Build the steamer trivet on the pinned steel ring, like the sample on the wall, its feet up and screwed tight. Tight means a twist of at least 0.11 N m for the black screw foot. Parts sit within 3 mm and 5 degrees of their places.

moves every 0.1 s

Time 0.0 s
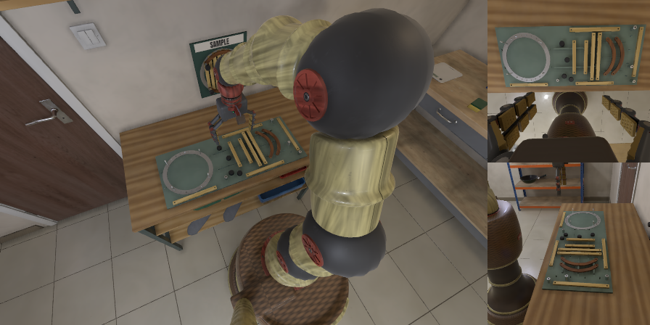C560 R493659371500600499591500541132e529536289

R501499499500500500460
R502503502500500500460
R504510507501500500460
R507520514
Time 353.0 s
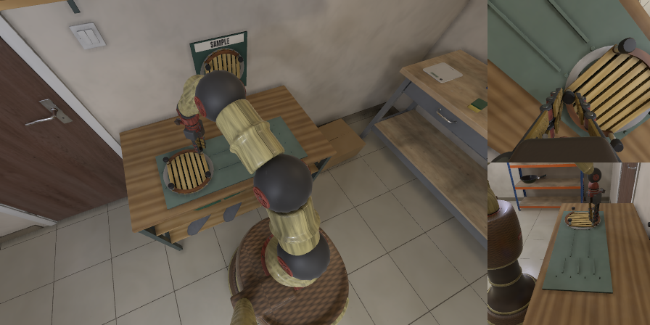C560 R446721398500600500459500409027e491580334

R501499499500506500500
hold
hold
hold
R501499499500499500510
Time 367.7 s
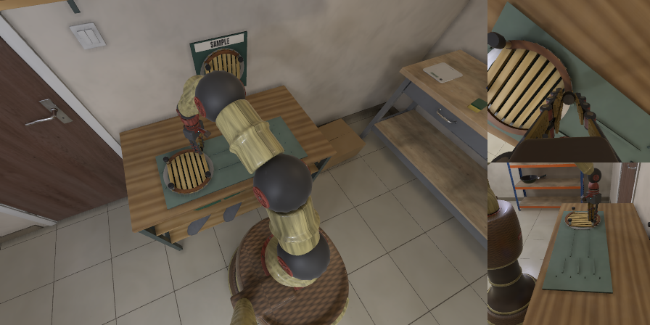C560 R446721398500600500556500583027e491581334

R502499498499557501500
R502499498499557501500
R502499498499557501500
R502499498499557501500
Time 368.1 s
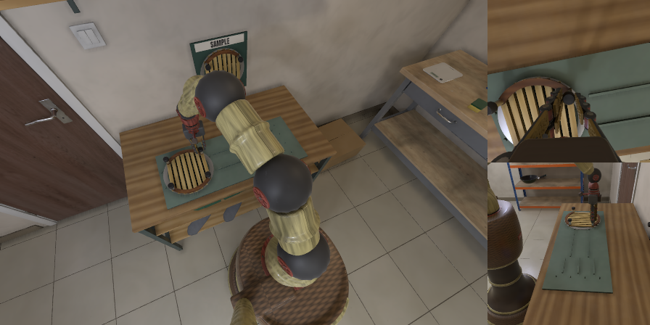C560 R446721398501600501599499514027e491580334

R501499498499557501500
R501499498499557502500
R501499499500557502500
R501499499500557502500
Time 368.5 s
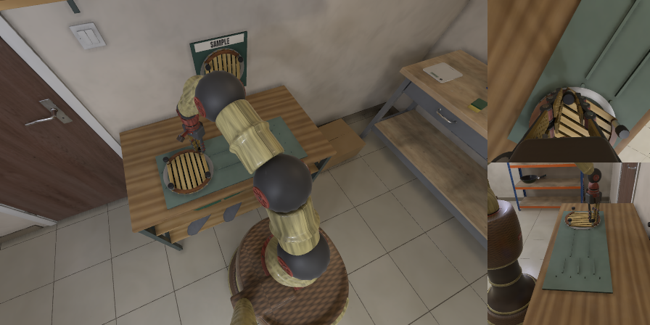C560 R446721398501600500577499436027e491581334

R501499499500557501500
R501499499500556501500
R501499499500556501500
R501499500500557501500
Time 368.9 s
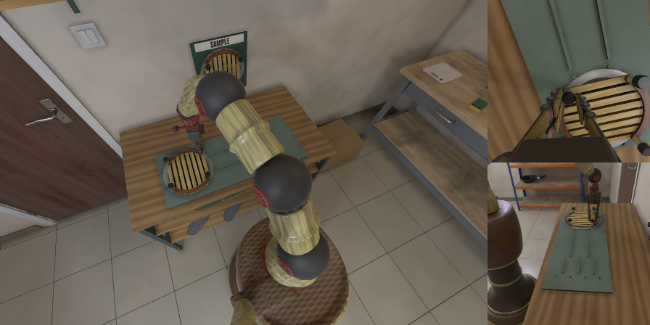C560 R446721398500600500504500400026e491581334

R501499500500557501500
R501499500500544501500
R501499500500522501500
hold
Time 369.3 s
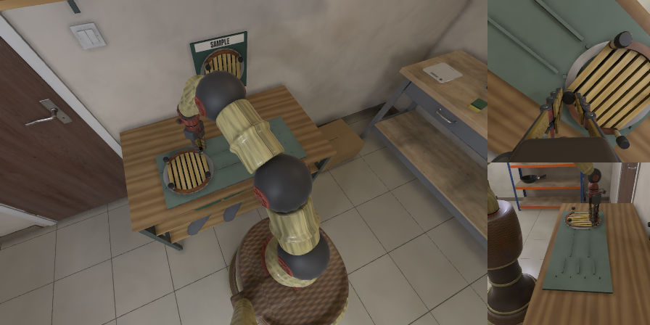C560 R446721398500600500455500411026e491581335

hold
R501499500500500500510
R501499500500500500509
hold
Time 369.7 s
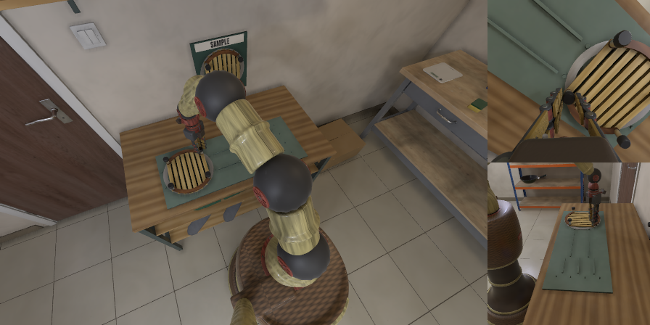C560 R446722398500600500454500411030e491581334

hold
hold
hold
R501497499501496500500
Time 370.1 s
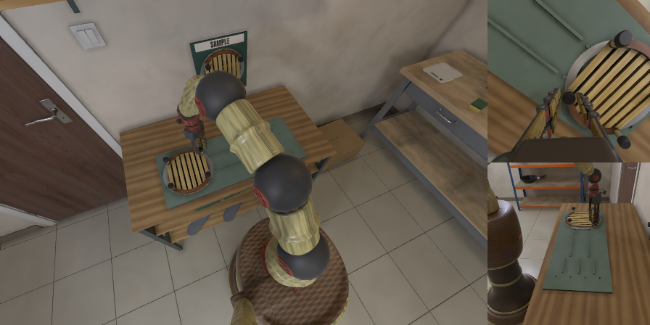C560 R446722398500600500455500411036e491581334

R501498500501476500500
R501498500500455500500
R501499500500445500500
R501498499500444500500
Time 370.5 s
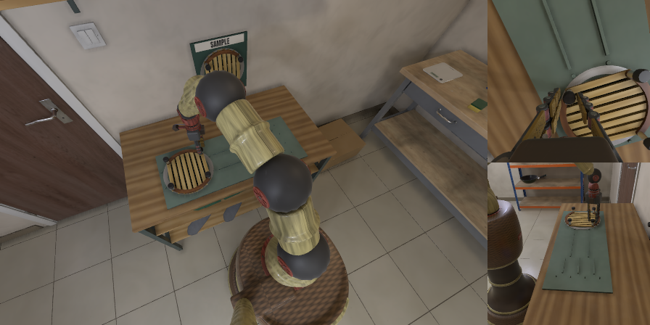C560 R446722398500600500517500401036e491581334

R502498499501444500500
R501498499501443500500
R501498499500443499500
R501498500500443499500
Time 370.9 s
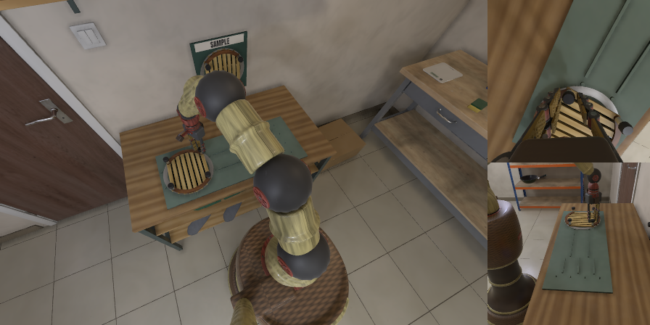C560 R446721398500600500585500447036e491581334

R501498500500443500500
R502498499500444500500
R502498499501444500500
R501498499501443500500
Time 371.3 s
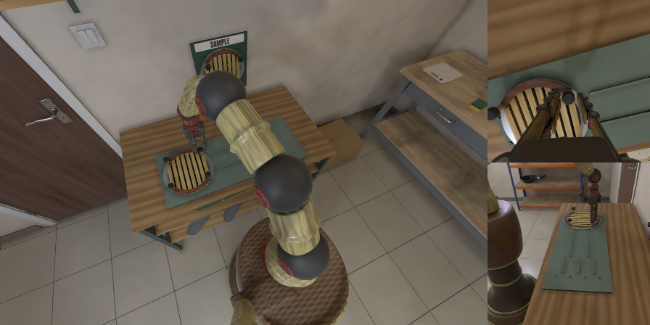C560 R446721398500600500596500527036e491581334

R501499500501443500500
R501499500500443499500
R502498500500443499500
R501498499501443500500
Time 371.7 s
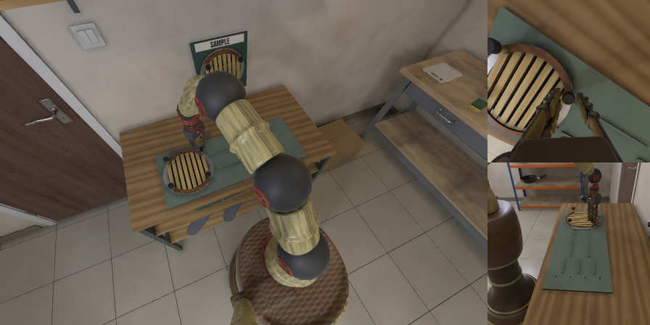C560 R446722398500600500544500590036e491581334

R501498499501444500500
R501498499500444500500
R501498500500443500500
R502499500501443500500
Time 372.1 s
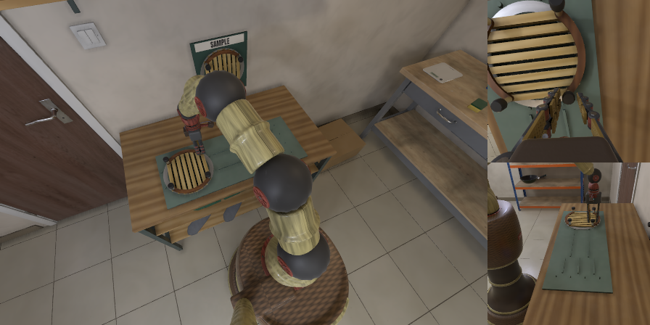C560 R446722398500600500463500593036e491581334

R501498499501443500500
R501498499501443499500
R501498499501444499500
R501498499500444500500
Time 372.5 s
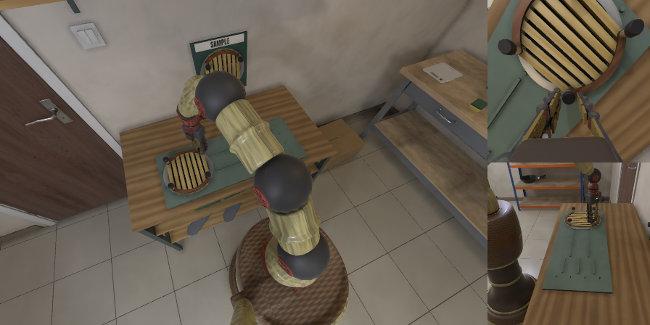C560 R446722398500600500406500535036e491581334

R501498500500443500500
R502498500500446500500
R502498499500459500500
R501497499501474500500
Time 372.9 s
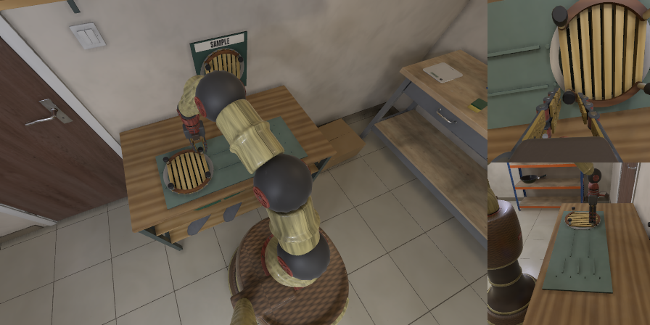C560 R446721398500600500405500468036e491581334

R501498499501487500500
hold
hold
R501498499500501500485
hold
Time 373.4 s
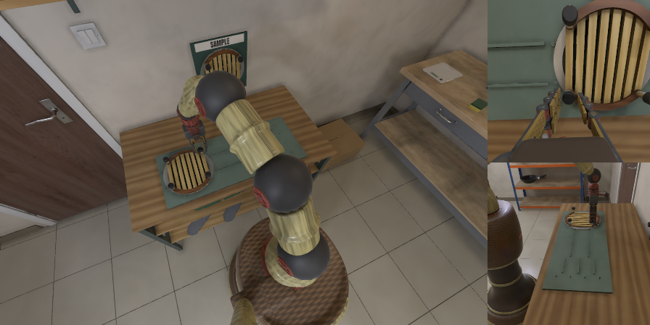C560 R446722398500600500408500462036e491581334

hold
hold
hold
hold
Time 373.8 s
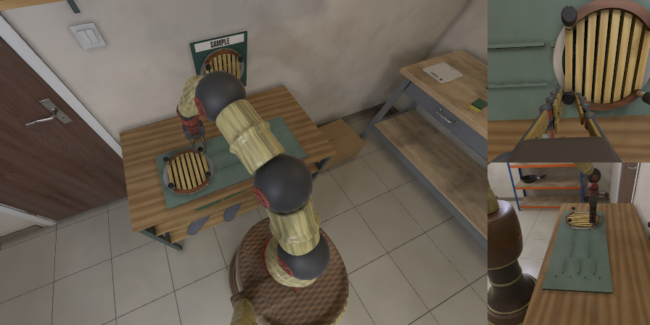C560 R446721398500600500408500462027e491580334

hold
hold
R501498500500501501500
R501499500500507501500
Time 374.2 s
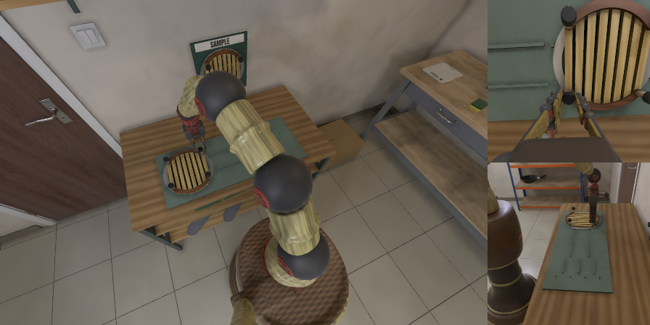C560 R446721398500600500407500463027e491580334

R501500500500517501500
R501500500500534501500
R502500500499549501500
R502500500499556501500
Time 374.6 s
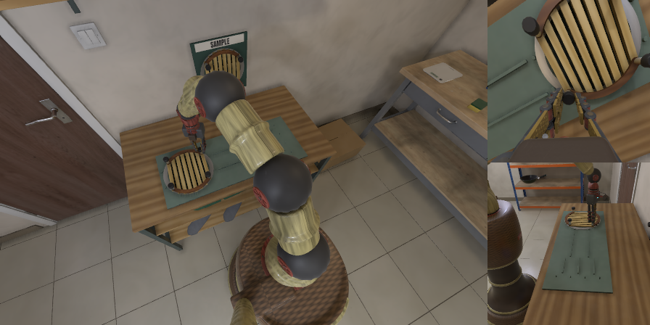C560 R446721398500600500402500517027e491581334

R502500500500557501500
R502500500500557501500
R502500500500557501500
R502500499500557501500
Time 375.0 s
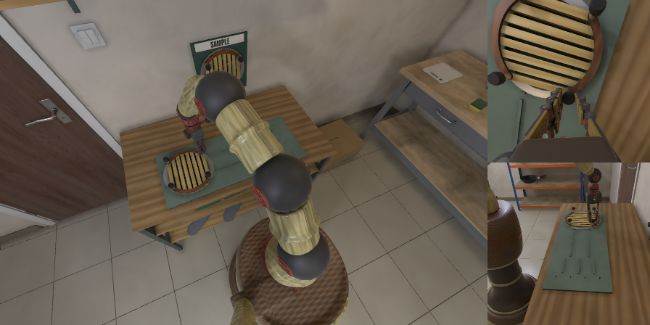C560 R446722398500600500447500585027e491581334

R502500499500558501500
R502500499500558501500
R502499499500557501500
R502499499500557501500
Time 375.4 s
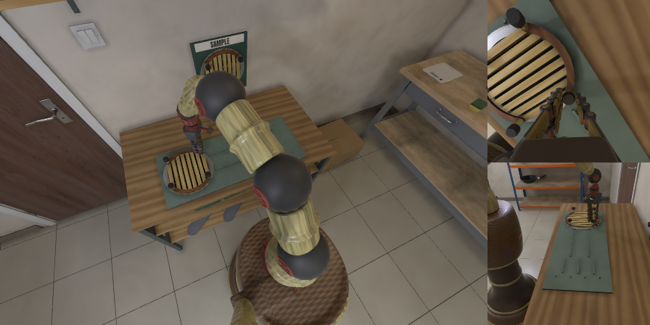C560 R446722398500600500527500596027e491581334

R502499498500557501500
R502499498500557501500
R502499498499557501500
R502499498499557501500
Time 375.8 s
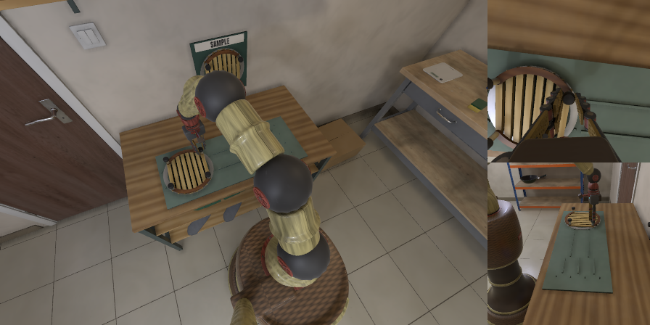C560 R446722398500600501590499544027e491580334

R501499498499557501500
R501499498499557501500
R501499499499556502500
R501499499499556502500
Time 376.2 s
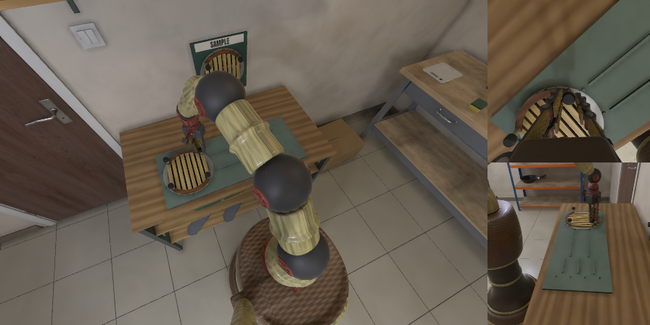C560 R446722398501600500593499463027e491581334

R501499499500557502500
R501499499500557501500
R500499499500557501500
R500499499500557501500
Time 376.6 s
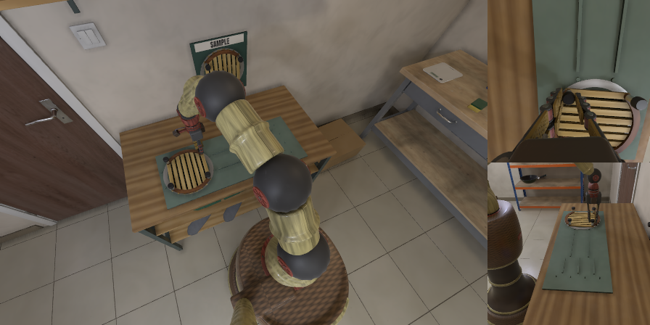C560 R446722398501600500535500406027e491581334

R500499500500557501500
R500499500500557501500
R500499500500554501500
R501499500500535501500
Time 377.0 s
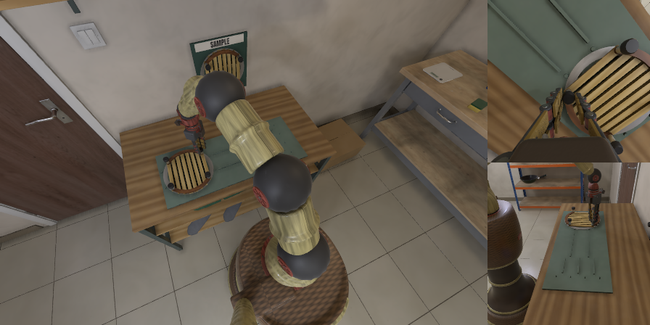C560 R446722398500600500460500409027e491581335

hold
hold
hold
R501499500501501500513
hold
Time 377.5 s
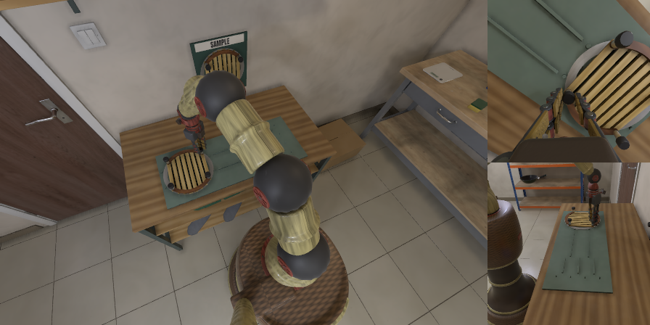C560 R446722398500600500455500411026e491581334

hold
hold
hold
hold
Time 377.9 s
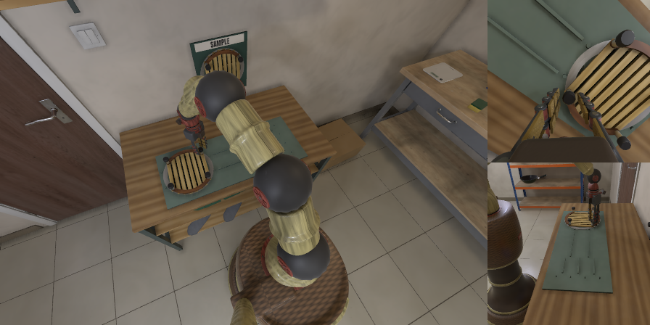C560 R446722398500600500455500411040e491581334

hold
hold
R501489499
R502478499
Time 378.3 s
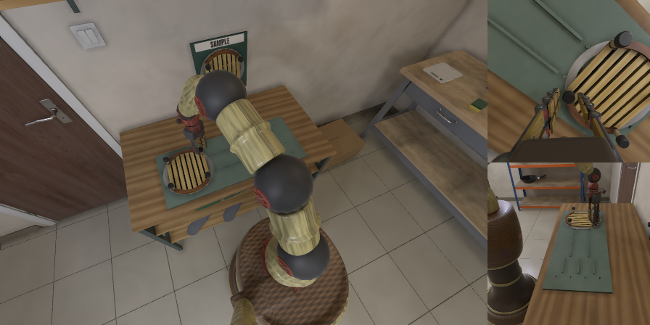C560 R446719398500600501455500411040e491580333

R506465499500497500500
R512460498499494500520
R518459499500489500500
R524462499500485500500
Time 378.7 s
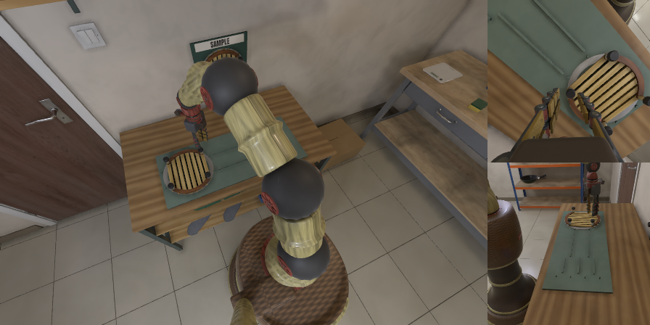C560 R451704397499600501466501406040e497570329

R527466498500483499500
R525470498499484499500
R519477498499488500500
R513484499499492500500
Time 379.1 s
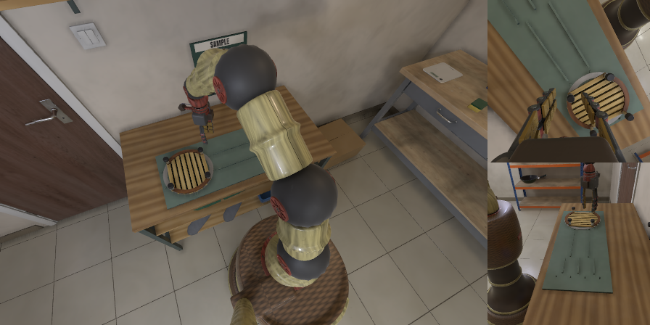C560 R460693397499600500485500401059e504562324

R507492500500496499500
R503497500
R501499499
hold
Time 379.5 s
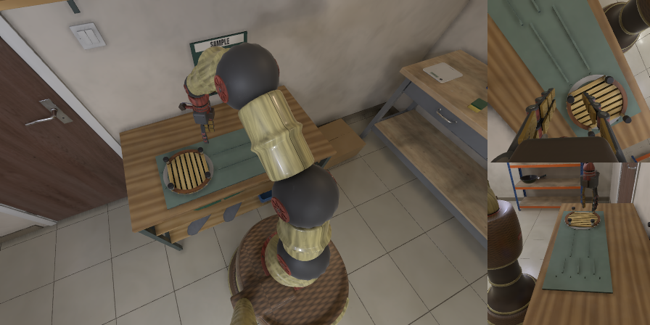C560 R461692397500600500488500401060e505561323

hold
hold
R502498499
hold
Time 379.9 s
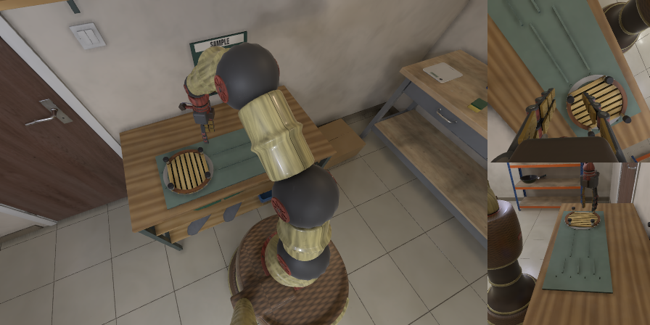C560 R461692397500600500488500401060e505561323

hold
hold
hold
hold
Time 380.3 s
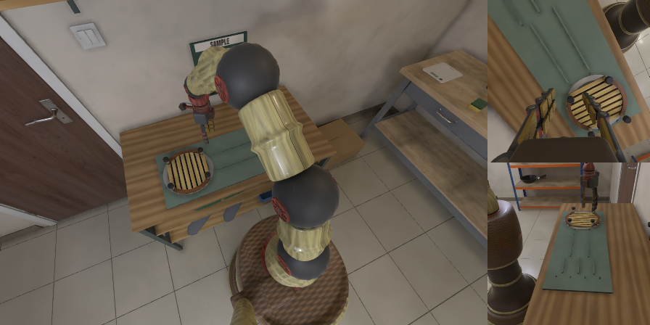C560 R461692397500600500488500401060e505561323

done
